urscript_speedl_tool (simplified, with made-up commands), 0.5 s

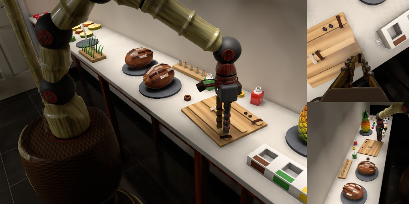R 189 594 702, 1 100 -5, 6 -6 -100, 22. Base. Camera 1510, -6 55 83, 99 11 0

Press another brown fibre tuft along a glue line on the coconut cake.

speedl(in_tool([0.006, 0.013, 0.017, 0.02, -0.02, 0.02]), a=5)
rq_move(212)
set_base([0.000, 0.000, 0.000])
